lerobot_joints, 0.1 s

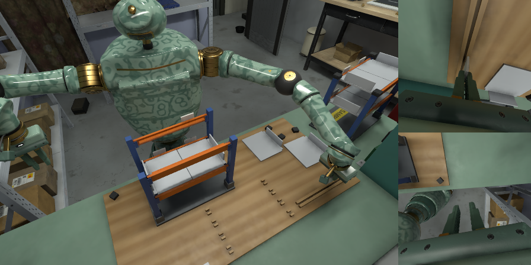R joints 143 76 -116 116 -118 125 -29, 392 -380 295, 0 0 -100, 41 -91 0, 21. L joints 100 53 -119 48 -116 87 -101, 534 609 85, -9 34 -94, -96 -27 -1, 4. Torso joints 302. Base. Camera 883 43 813, -69 11 -71, 20 98 -5
{"right_j1.pos": 142.9, "right_j2.pos": 75.7, "right_j3.pos": -116.4, "right_j4.pos": 116.1, "right_j5.pos": -117.5, "right_j6.pos": 125.3, "right_j7.pos": -28.7, "right_grip.pos": 19, "left_j1.pos": 99.8, "left_j2.pos": 52.6, "left_j3.pos": -119.1, "left_j4.pos": 48.4, "left_j5.pos": -116.4, "left_j6.pos": 87.1, "left_j7.pos": -101.1, "left_grip.pos": 3, "t1.pos": 302.0, "forward.pos": 0.0, "left.pos": 0.0, "turn_left.pos": 0.0}

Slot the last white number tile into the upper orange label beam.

{"right_j1.pos": 142.9, "right_j2.pos": 75.7, "right_j3.pos": -116.4, "right_j4.pos": 116.1, "right_j5.pos": -117.6, "right_j6.pos": 125.3, "right_j7.pos": -28.8, "right_grip.pos": 19, "left_j1.pos": 109.6, "left_j2.pos": 57.3, "left_j3.pos": -122.4, "left_j4.pos": 66.2, "left_j5.pos": -122.6, "left_j6.pos": 95.0, "left_j7.pos": -93.4, "left_grip.pos": 0, "t1.pos": 302.0, "forward.pos": 0.0, "left.pos": 0.0, "turn_left.pos": 0.0}
